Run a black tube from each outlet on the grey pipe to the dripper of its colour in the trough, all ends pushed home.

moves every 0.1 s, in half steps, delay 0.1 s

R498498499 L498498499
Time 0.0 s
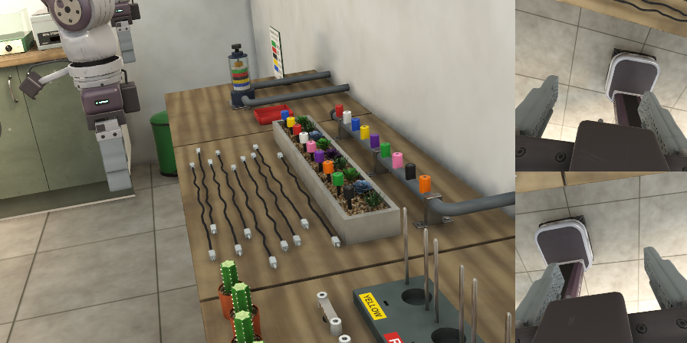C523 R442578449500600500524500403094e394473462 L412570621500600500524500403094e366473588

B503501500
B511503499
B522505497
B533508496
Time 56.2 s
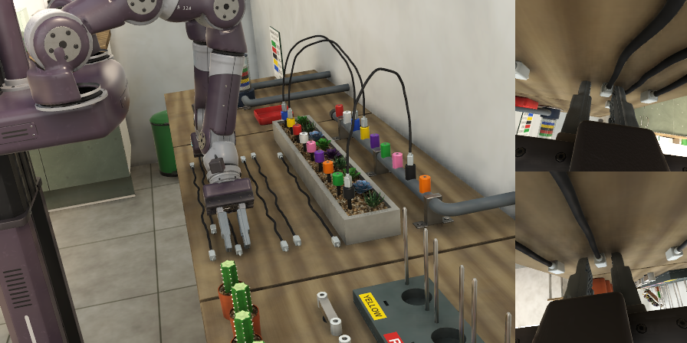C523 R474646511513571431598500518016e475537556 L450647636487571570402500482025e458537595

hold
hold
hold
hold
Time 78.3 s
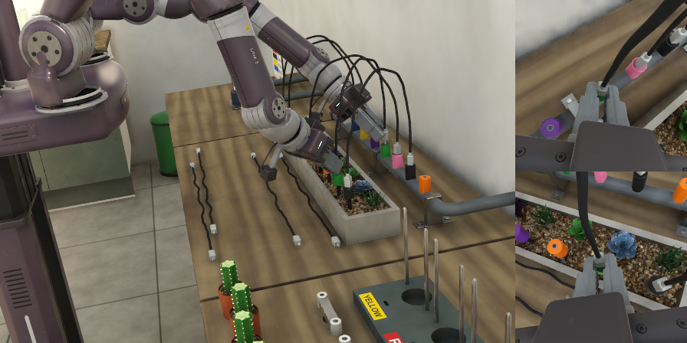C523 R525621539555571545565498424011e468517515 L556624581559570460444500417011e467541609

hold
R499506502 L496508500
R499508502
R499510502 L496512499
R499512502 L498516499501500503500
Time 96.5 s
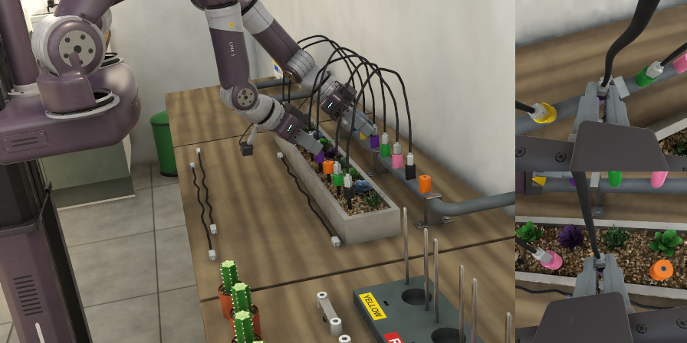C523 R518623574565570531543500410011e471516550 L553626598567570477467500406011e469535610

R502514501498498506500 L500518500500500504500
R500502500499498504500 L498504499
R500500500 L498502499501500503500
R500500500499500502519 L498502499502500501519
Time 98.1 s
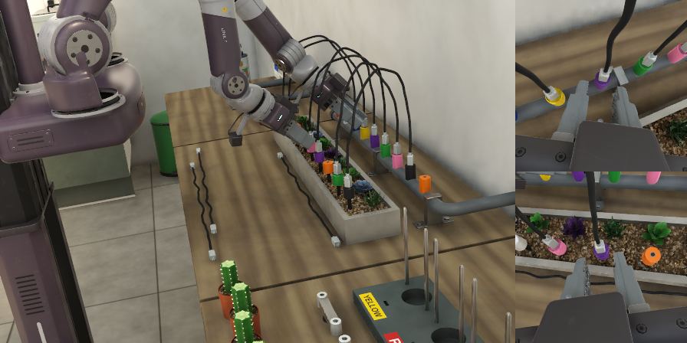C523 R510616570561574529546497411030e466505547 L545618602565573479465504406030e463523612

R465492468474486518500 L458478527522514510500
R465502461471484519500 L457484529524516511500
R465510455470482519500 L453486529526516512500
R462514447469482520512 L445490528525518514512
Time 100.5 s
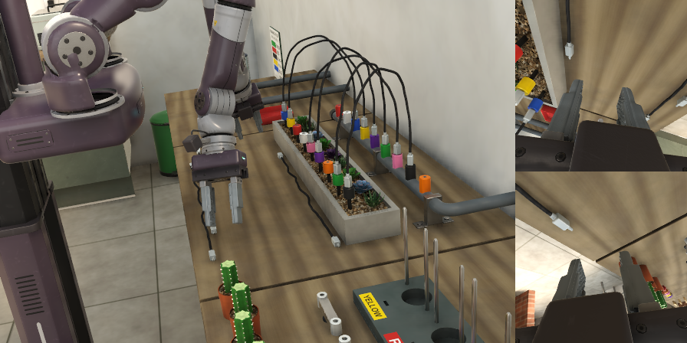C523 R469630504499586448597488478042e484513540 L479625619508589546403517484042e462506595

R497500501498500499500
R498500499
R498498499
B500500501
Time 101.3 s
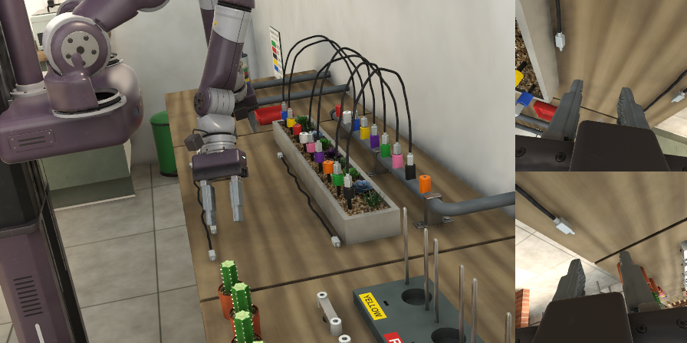C523 R469630509503585448598488485042e480513546 L471626625505589546404517477042e454506600

L491498500 B474503559
L497500501 B477503554
B482502542
B490501523
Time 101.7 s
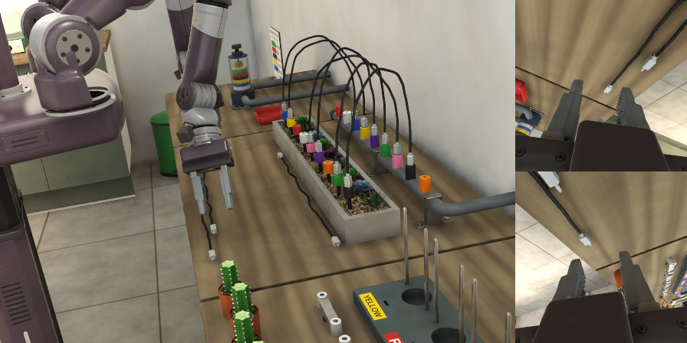C523 R464629521511585449599487501042e471514559 L448625635498589546409518463042e438506608

hold
hold
hold
hold
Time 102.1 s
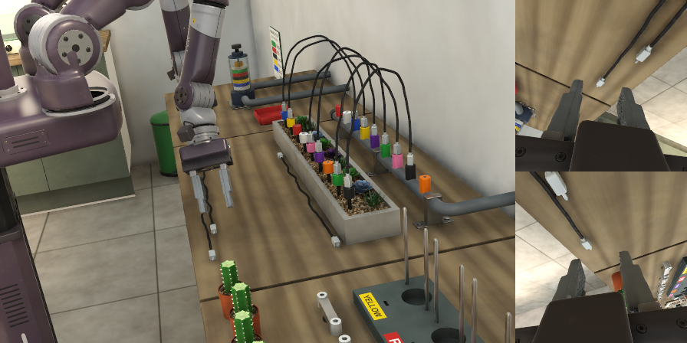C523 R465630522511585449599488502042e470514560 L448626636497588546409518461042e436506608

hold
hold
hold
hold
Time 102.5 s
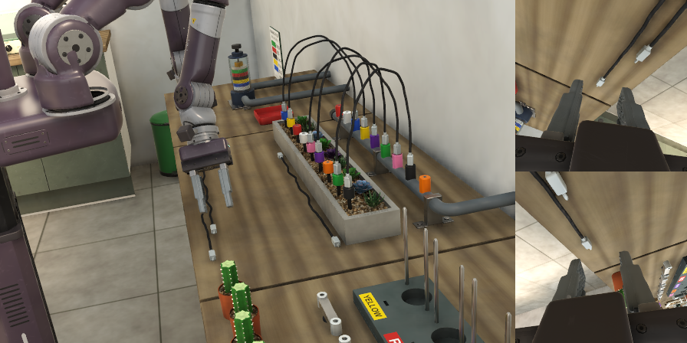C523 R465630522511585449599488502042e470514560 L447625636498588547409518461042e436506608

R497500493497498501500 L494502498503502502500
R495500487493496503500 L488504497507504507500
R491502477488494504500 L477510494513510513500
R490504469484490506500 L472516491517514518500
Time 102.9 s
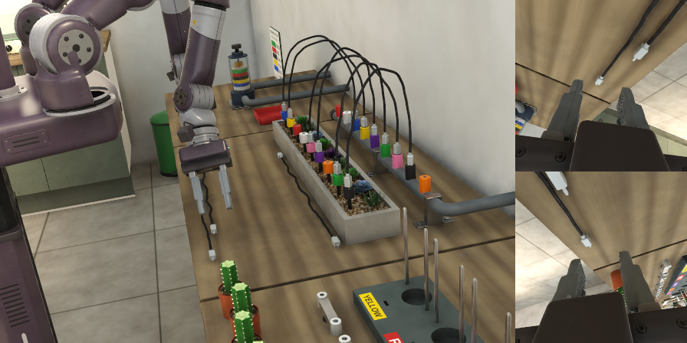C523 R464630519511583445599490505042e471516561 L445627635495586551407515466042e438509605

R487508465480488508500 L470520491520514521500
R487510465477488509500 L471522493521514522500
R488514468478488507500 L472528491523516520500
R490518472482490505500 L474532492519514518500
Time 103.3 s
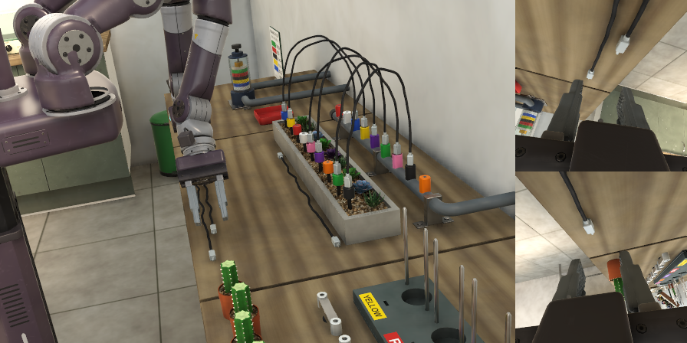C523 R462633511512573433599498515042e473525563 L438633633488574566402503479042e442519596

R493518478488494504500 L480528494512508511500
R494514484493496503500 L486520495506504506500
R496508492 L492512497
hold
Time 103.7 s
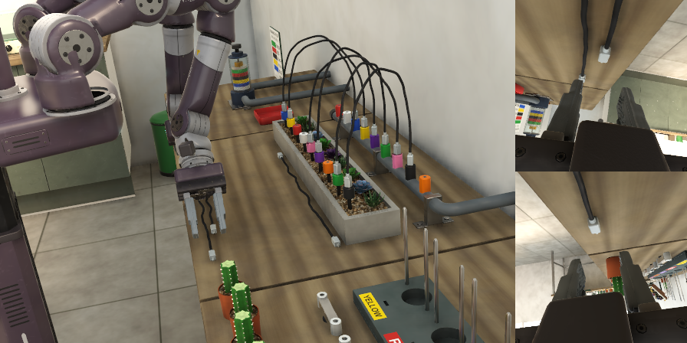C523 R461636508512571430598500518042e474531563 L436637632487571570402500482042e443527592

hold
L497498501
R497500501500500500483 L497498501500500500483
R497506501 L497506501
R499516502 L497514501
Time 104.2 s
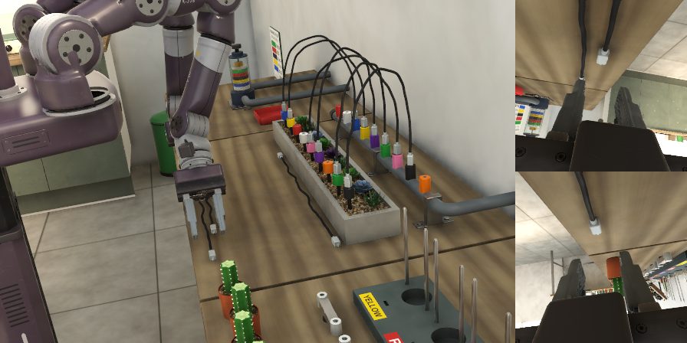C523 R461637508512571430598500518025e474532563 L436637633487571569402500482025e443527592

R498528503 L497526501500502500500
R496534502 L497532501
R496534502 L497532501
R499528502 L498526499
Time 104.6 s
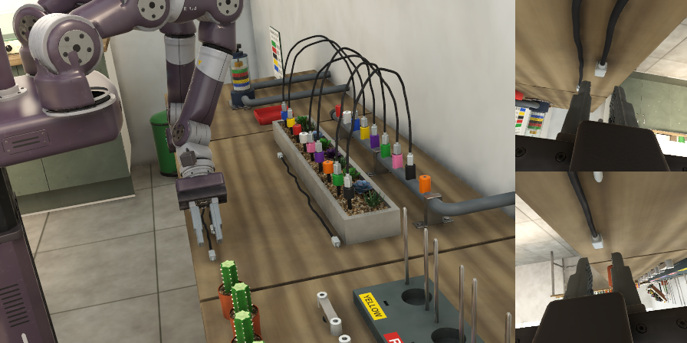C523 R461643509512571430598500518025e474539564 L436643633487571570402499483025e444534592

R497518501 L498518499
R497510501 L497512501
R497504501
hold
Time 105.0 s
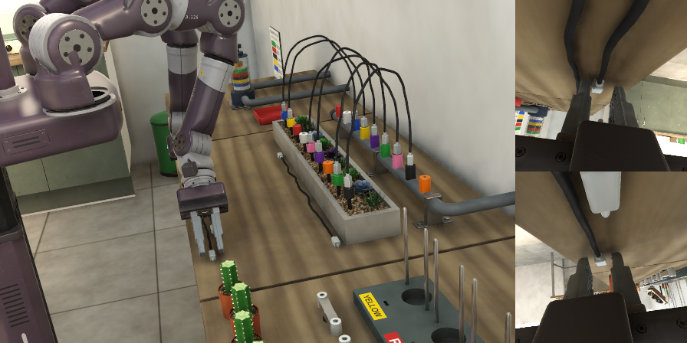C523 R461647509512571430598500518025e474542565 L436647633487571570402499483025e444537592

L498498499
R500498500501500498475 L498498499500500500475
hold
hold
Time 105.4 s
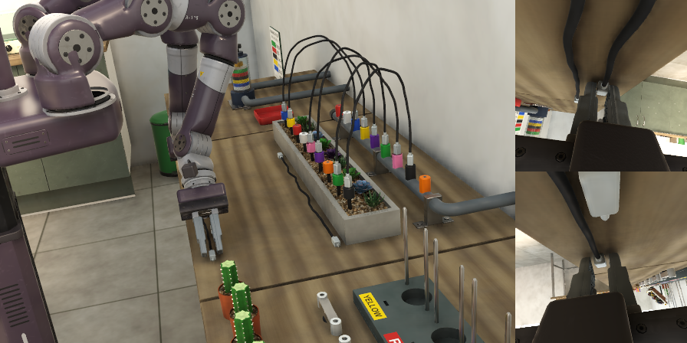C523 R461647509513571431598500518011e474542564 L436647633487571570402499483011e444537592

R497500501
hold
hold
R498498499
R501488498503500499500 L500488500498500496500
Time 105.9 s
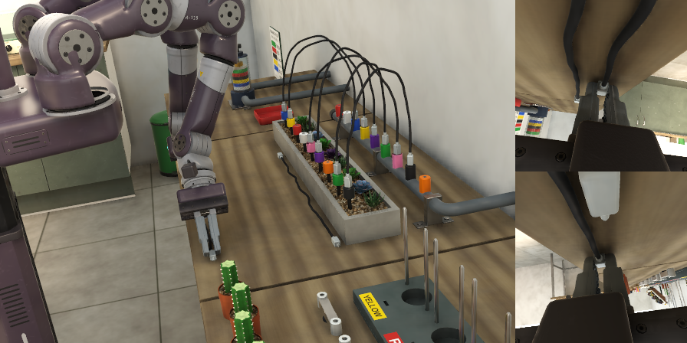C523 R461647509513571431598500518011e474542564 L436647633487571570402499483011e444537592

R507472497508500498500 L503474499493500493500
R513452495517502497500 L508456496485500490500
R520438492525502495500 L510444492478498485500
R528432490531502494500 L515438488472496481500
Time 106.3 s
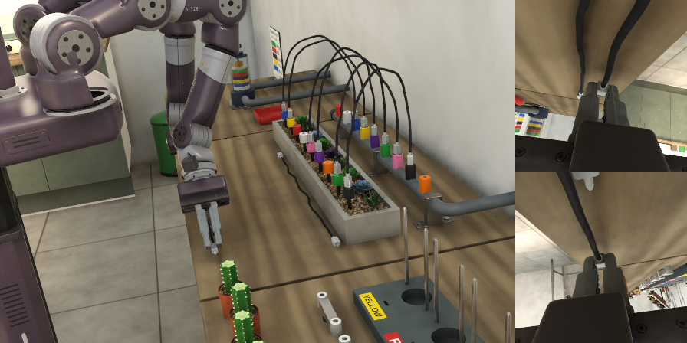C523 R463640508513577437598497517011e478529555 L437640632492577564402504483011e442524596

R537430489533502494500 L520438485471496478500
R545430487534504492500 L526440479471494478500
R553432485534506492500 L530444477471494478500e464420529
R556438485532506492500 L534448475472492477500e464432524
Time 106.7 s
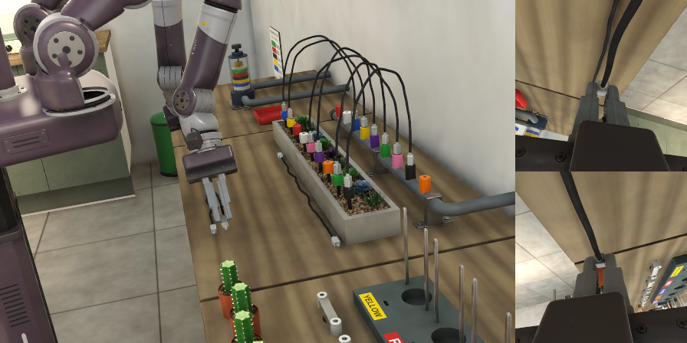C523 R474623505517590460598487512011e477504531 L443626627505590544404516476011e434505602

R557444488529504493500 L534454475476492479500
R543458490523504494500 L525466481481494485500
R528470495515504496500 L516478487488496489500
R513484499507502497500 L506488494493498496500
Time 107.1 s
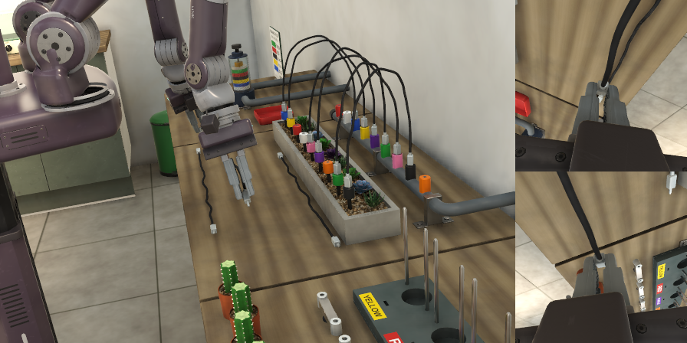C523 R483614502520595476598481506011e471490517 L449619623514594532408524469011e427496605

L501496498497500498500
hold
hold
hold
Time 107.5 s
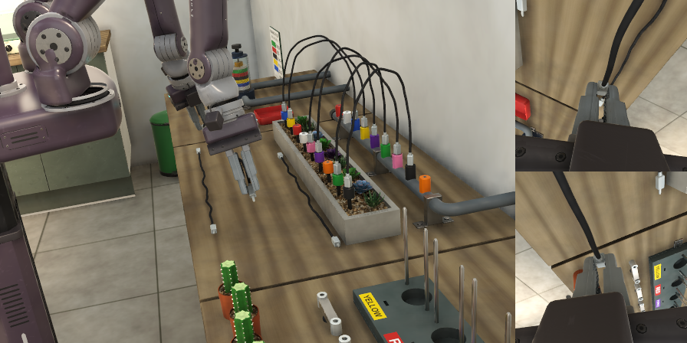C523 R484613503520595476598481506011e471490517 L450618623514594530408524469011e427496605

hold
hold
R496500502
hold
hold
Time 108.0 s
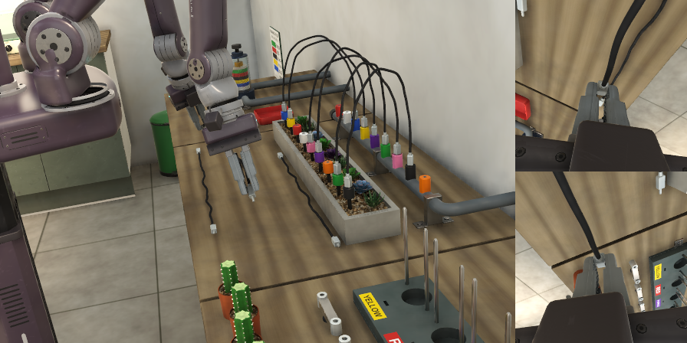C523 R484614503520595476598481506011e471490517 L450618623514594530408524469011e427496605

hold
hold
R508490498504502498500 L505492496497498498500
R522480496509504497500 L512484489493496493500
R543466493518506495500 L525474478486494485500
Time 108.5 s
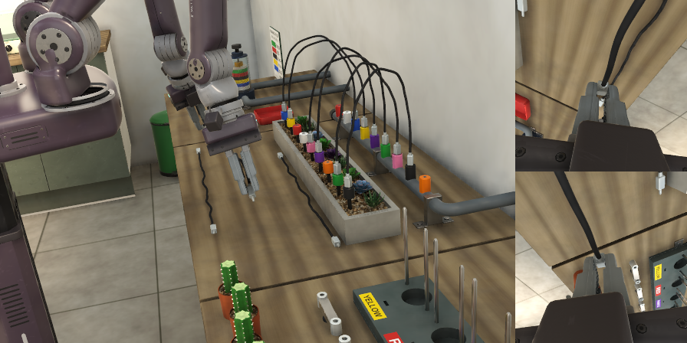C523 R485613502521595478598480505011e469488515 L451617622515595529409525467011e426495605

R558458493526506494500 L535466470481490482500
R555460494524508492500 L533468472481490485500
R545468494518508495500 L528474476485492487500
R541474496515506496500 L526480479486494488500
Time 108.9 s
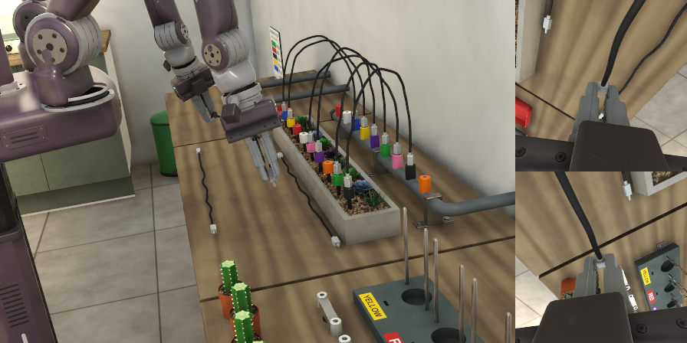C523 R497604501524597493597475496011e463483509 L458611615525595518415530457011e420490605

R538476497515506496500 L525480478486494488500
R549470499522508493500 L534476468484490484500
R567462509528510490500 L546468454480484479500
R580462511530514491500 L558466440476482479500
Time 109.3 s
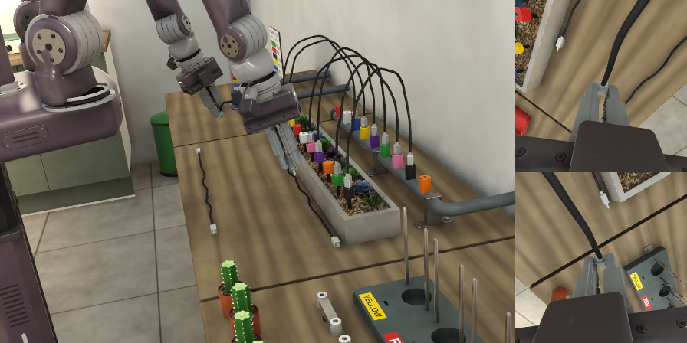C523 R508598501528596505595473486011e456485507 L466606608534593509422534447011e416490604

R585470514530516491500 L566470434473482479500
R584476518530518491500 L568474432475480480500
R582480522529518493500 L566478434475478480500
R580486525529518493500 L565480433475476480500
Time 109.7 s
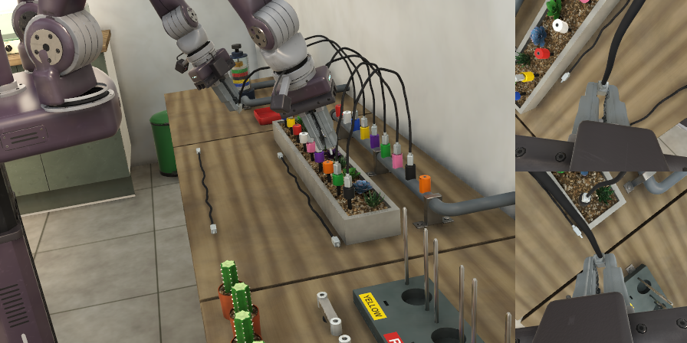C523 R527593504534591522591473469011e461490504 L480601594546589499436533430011e414492600

R576492527528520495500 L564484434475476480500
R575500529528522495500 L564490434476476482500
R572508532529522496500 L564496434477476484500
R570516535527522496500 L564504434476474486500
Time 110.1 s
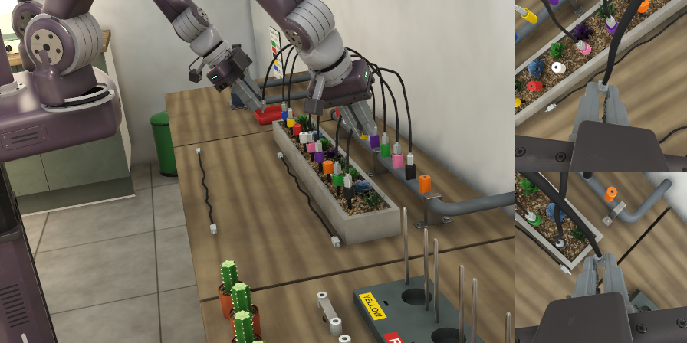C523 R543592510541584534585479451011e469498503 L494599580557582494454526415011e415501595

R565524539526522498500 L561510438476472486500
R559532542526524498500 L559516441476472486500
R553540543526524498500e521538505 L557520444477472487500e526564469
R547550541524524500500 L554528449478472490500
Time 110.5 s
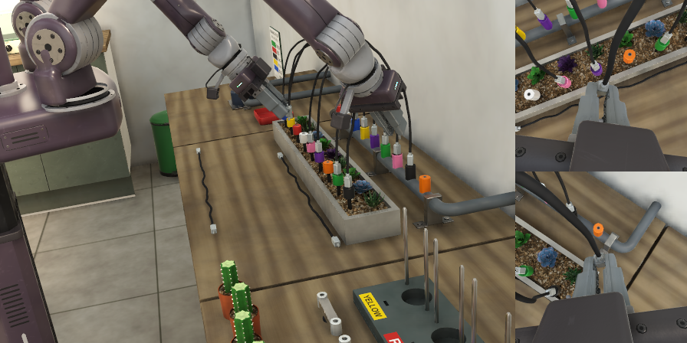C523 R556598518548577542575489435011e477509504 L507602567565575493475514404011e420513588

R542560541523522501500 L551538453480474491500
R535570541518518502500 L546550461483480493500
R526574540511514502500 L541554468487486494500
R515564532506510502500 L531548480492492497500
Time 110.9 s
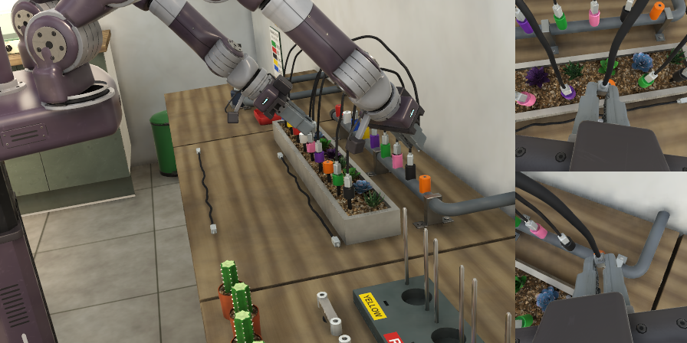C523 R564609525552572546567499426011e483524507 L517611559569572495489503401011e426528582

R507548522 L518534488
R499528512e503538507 L508518496
L500508500501500498500
L496500502
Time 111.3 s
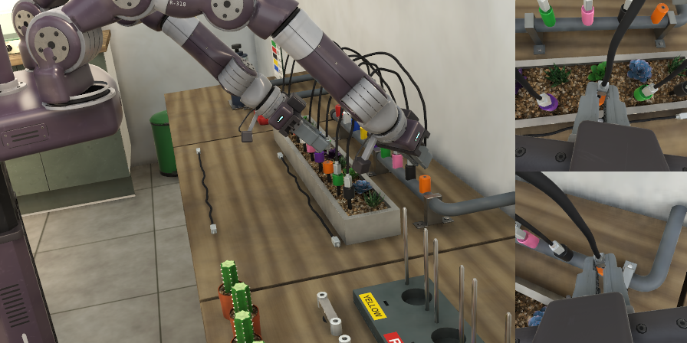C523 R567619529553571546565500424011e484532509 L521618556570571495492501400011e429535581

hold
hold
hold
hold
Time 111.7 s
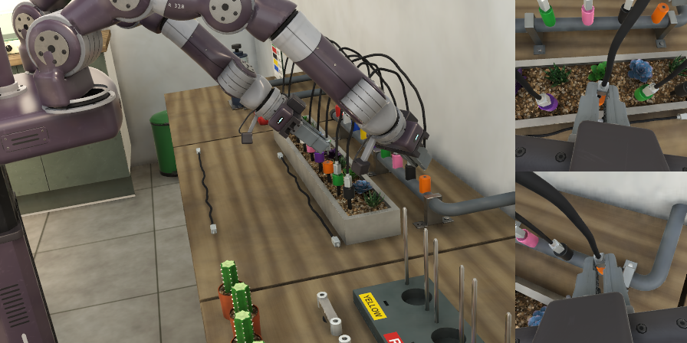C523 R566618529553571546565500424011e484532509 L521617556570571495492501400011e429534581

hold
hold
L498496503
hold
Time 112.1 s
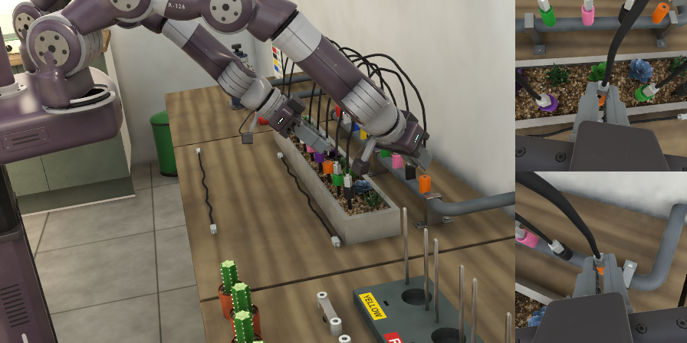C523 R566618529553571546565500424011e484532509 L521617556570571495492501400011e429534581

L496498502
hold
R497500501 L496500499
R498502503 L496502499
R498506503 L496508499
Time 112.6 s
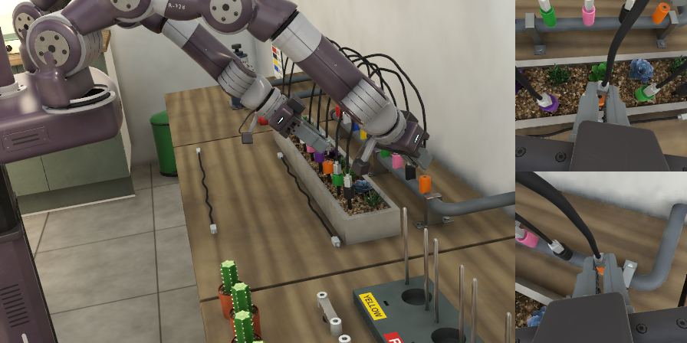C523 R566619529553571546565500424011e484532509 L521618556570571495492501400011e429535581

R499508502 L496514499498500499500
R499510502499500497500 L494516501
R496512502 L494514501
R496510502 L496510499
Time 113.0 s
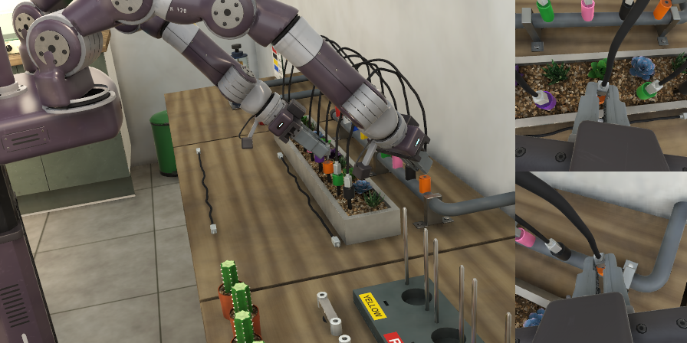C523 R567622529554571546565500424011e484535509 L520621556570571495492501400011e428538581

R497508501 L496510499
R499506502 L497508501
R499508502 L497508501
hold
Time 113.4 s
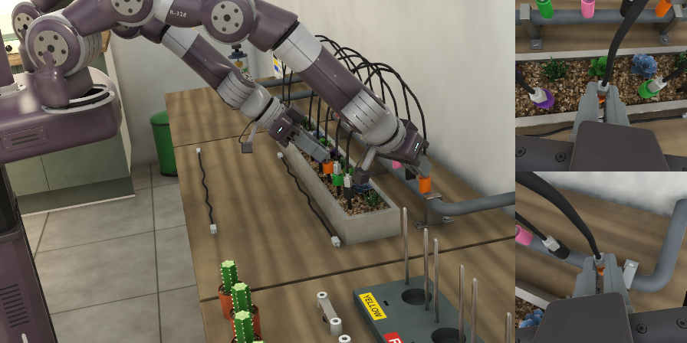C523 R567623529554570546565499424011e484536509 L520622556571570495492501400011e428540581

hold
R499508502 L497508501
R499508502 L497510501
R499512502499500502500 L499512502501500503500
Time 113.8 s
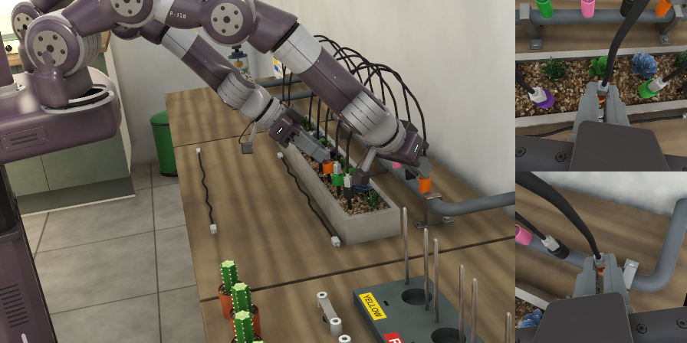C523 R567623529554570546565499424011e484537509 L520623556571570495492501400011e428541581

R501518503 L499518502499500504500
R499522504498500503500 L500522500
R501528506 L502528501
R501532506 L502532501500502507500
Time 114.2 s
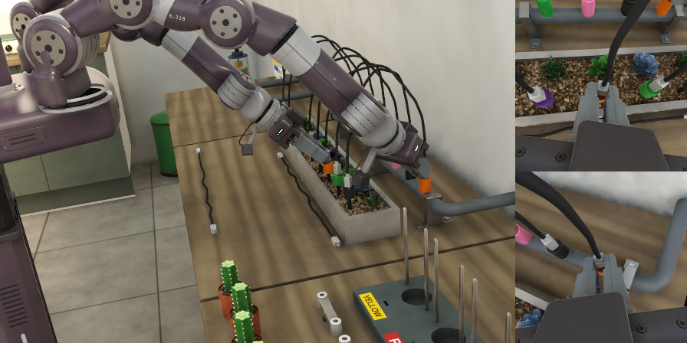C523 R567624529555570546565499424011e485539509 L520624556571570495493501400011e429542580

R501534506498500506500 L502530501
R501534506 L502530501
R503532507 L502532501
R503532507
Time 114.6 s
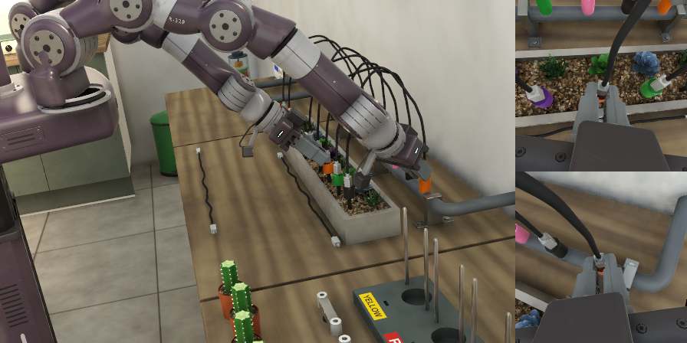C523 R567625529555570546565499424011e485540509 L520624556571570495492501400011e430543580

hold
hold
R503534507 L504534501
R503536507496500507500 L504536501502500508500
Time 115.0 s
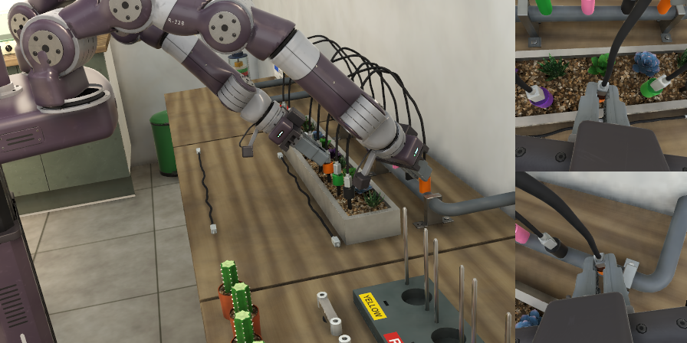C523 R567625529555570546565499424011e485541509 L520624556571570495492501400011e430543580

hold
hold
R499518504498500506500 L500518500501502506500
R499504502499500504500 L497504501501502503500
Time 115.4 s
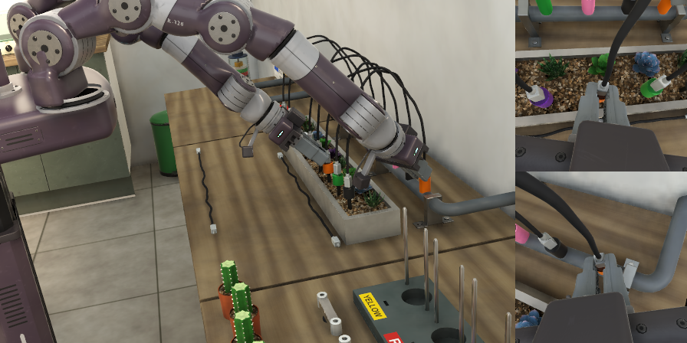C523 R567625529555570546565499424011e485540509 L520624556571570495492501400011e429543581

R499500502 L496500502
R498500503499500502519 L497500501499500502519
hold
hold
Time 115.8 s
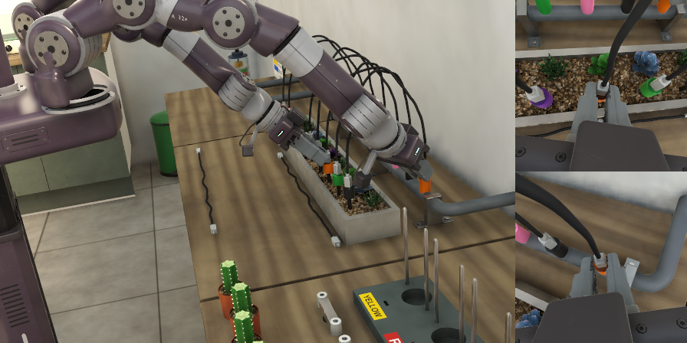C523 R567625529553571546565500424030e485538509 L520624556570571494492500400030e428542581

R497498501
hold
hold
R496496499 L494496501
